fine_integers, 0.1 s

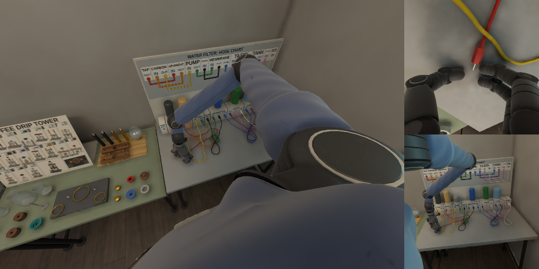R 601 -204 2, -1 3 -100, -89 -46 0, 26, tips 0 -25 159, 15 23 160, -15 24 160. Base. Head -34 52. Camera 119 -49 904, 51 -35 -79, -57 -82 0
60086,-20421,244,-26696,16225,365,2579,0,-2500,15870,1517,2288,15965,-1517,2369,15991,0,0,0,-6011,9014

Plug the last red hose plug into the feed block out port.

60214,-20885,256,-26692,16221,376,2621,0,-2443,15848,1517,2388,16005,-1517,2432,15956,-5,-4,2,-6007,9014
